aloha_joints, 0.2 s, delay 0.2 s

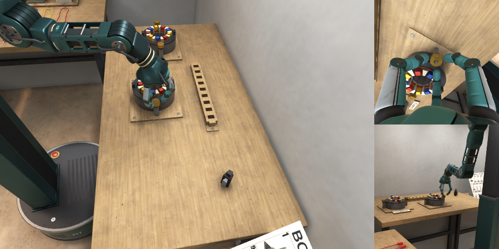R joints 23 10 86 11 -58 163, 480 -153 92, 0 0 -100, -99 15 0, 38, tips 0 -28 152, 23 14 153, -23 14 153. Torso joints 844. Base. Camera 387 -712 665, 22 58 -78, 95 -30 5
[0.407, 0.180, 1.502, 0.191, -1.011, 2.840, 0.26, 0.000, -0.028, 0.152, 0.023, 0.014, 0.153, -0.023, 0.014, 0.153, 0.844, 0.000, 0.000, 0.000]

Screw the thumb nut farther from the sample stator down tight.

[0.503, 0.273, 1.372, 0.595, -1.295, 2.052, 0.26, 0.000, -0.028, 0.152, 0.024, 0.014, 0.153, -0.024, 0.014, 0.153, 0.844, 0.000, 0.000, 0.000]
